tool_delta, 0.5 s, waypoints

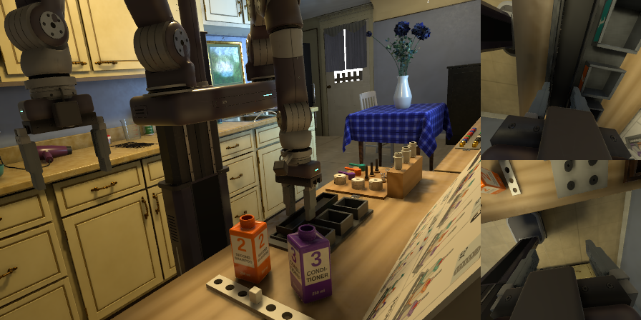R -291 107 499, 0 100 1, -69 1 -73, 94. L 108 302 687, -1 100 -1, 74 0 -68, 43. Base. Camera 347, -3 23 97, 99 11 0

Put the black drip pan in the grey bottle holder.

R500500500500500500500 L493500500501498500494 B500500500
